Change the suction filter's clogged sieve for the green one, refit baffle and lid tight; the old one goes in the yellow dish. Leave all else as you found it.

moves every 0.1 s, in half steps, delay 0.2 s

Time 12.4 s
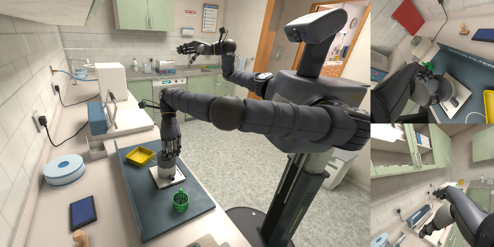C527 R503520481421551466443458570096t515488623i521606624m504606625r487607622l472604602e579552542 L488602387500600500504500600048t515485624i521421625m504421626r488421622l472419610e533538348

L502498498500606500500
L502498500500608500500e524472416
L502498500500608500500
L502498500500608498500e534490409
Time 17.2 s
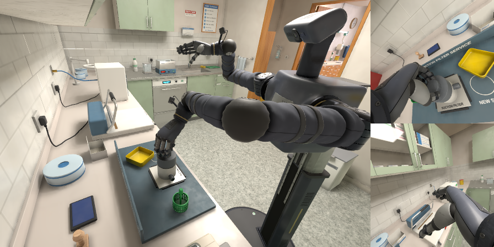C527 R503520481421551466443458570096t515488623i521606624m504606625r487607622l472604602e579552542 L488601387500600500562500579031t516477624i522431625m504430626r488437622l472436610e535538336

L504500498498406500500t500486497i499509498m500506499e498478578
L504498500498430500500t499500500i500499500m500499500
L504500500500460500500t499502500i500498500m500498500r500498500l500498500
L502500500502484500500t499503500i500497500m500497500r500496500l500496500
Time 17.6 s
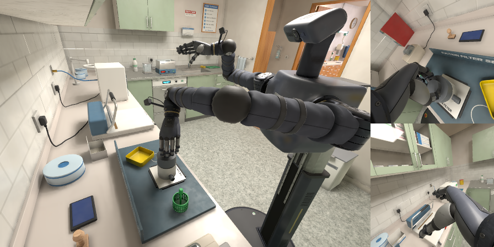C527 R503520481421551466443458570096t515488623i521606624m504606625r487607622l472604602e579552542 L488600387500600499487501599032t517478624i522431626m504430626r488437622l472436610e534535352

Lt500503500i500497500m500496500r500495500l500495500
Lt499507500i499492500m500493500r500486500l500488500
L500500500t499506500i499494500r500489500l500487500
Lt499504500r500490500
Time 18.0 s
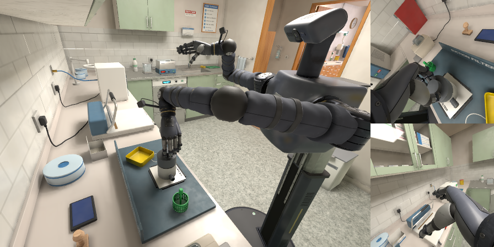C527 R503519480421551466443457570096t515488623i521606624m504606625r487607622l472604602e579552542 L488600387500600500479500598041t516482624i522426626m504425626r488431622l472430610e533536353

L498500498
L496500496t500499500
Lm500500499
Lt500499500
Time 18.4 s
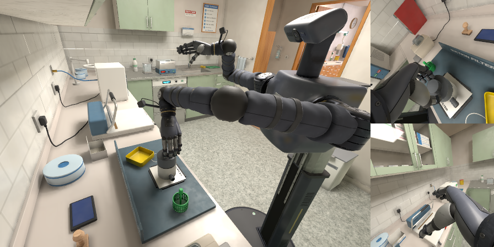C527 R503520480421551466443457570096t515488623i521606624m504606625r487607622l472604602e579552542 L488600386500600500480500598049t515486624i521422626m504421626r488421622l472420610e533536353

hold
hold
L500500500500532500500
L500500500500564500500e507466468
L502498500500586500500
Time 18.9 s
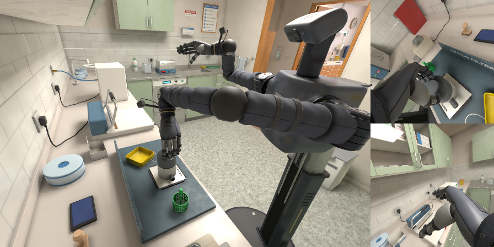C527 R503520480421551466443457570096t515488623i521606624m504606625r487607622l472604602e579552542 L488601386500600500489500599048t515485624i521422626m504421625r488421622l472419610e534535351

L502498500500602500500
L502498500500608500500
L502500500500608500500e524472418
L502500500500608500500
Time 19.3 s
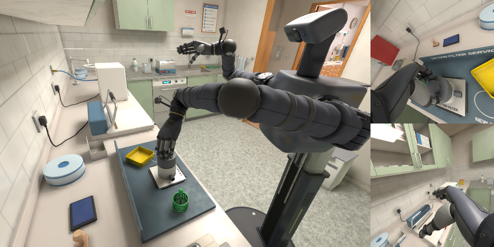C527 R503519480421551466443457570096t515488623i521606624m504606625r487607622l472604602e579552542 L488600387500600500559500581048t515485624i521422626m504421625r488421622l472419610e536528338

L504500500500608500500e532492409
L504500500502608500500
L502500500502606498500e536510417
L500500498500594500500e533506437
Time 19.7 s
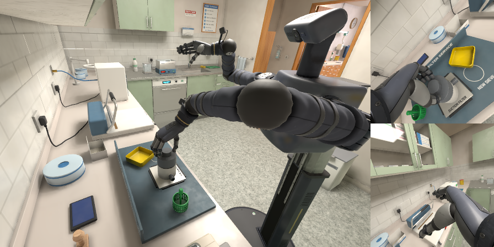C527 R503519480421551466443457570096t515488623i521606624m504606625r487607622l472604602e579552542 L488600387500600500599500510048t515485624i521422626m504421625r488421622l472419610e543526318

L500500498500582500500e525500457
L500500498500574498500
L498500498502568500500
L498500498502566500500
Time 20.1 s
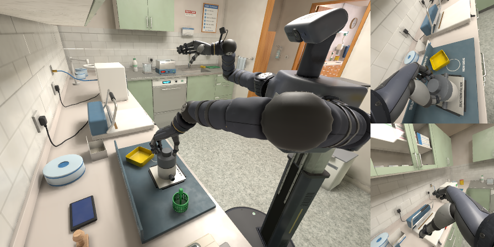C527 R503519480421551466443457570096t515488623i521606624m504606625r487607622l472604602e579552542 L489600387500600499585499447048t515485624i521422626m504421625r488421622l472419610e549527308

L498500498500564500500e498558482
L500500498500568500500e492586488
L500502498500576500500e486606500
L500500500500584500500e478602524
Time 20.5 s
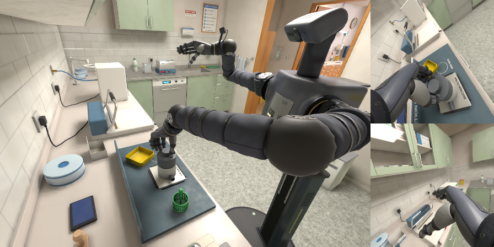C527 R503520480421551466443457570096t515488623i521606624m504606625r487607622l472604602e579552542 L489600386500600500549500413048t515485624i521422626m504421625r488421622l472419610e548540304

L500502498500594500500
L500502498500604500500
L498498500500610502500
L498498502500606502500t500496500i500505500m500504500r500504500l501503500e454494607
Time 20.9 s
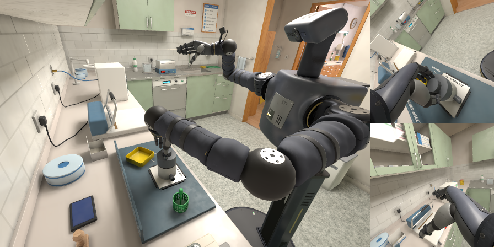C527 R503519480421551466443457570096t515488623i521606624m504606625r487607622l472604602e579552542 L489601386501600500481500402048t515485624i521422626m504421625r488421622l472419610e542555314

L500498502498586500500t500495500i500506500r500505500
L500498500498560500500i500506500m500505500r500505500l500503500
L500498498498530502500t500496500i500506500m500504500r500505500l500503500
L500498496498510502500t500496500i500506499m500504500r500505500l500503500
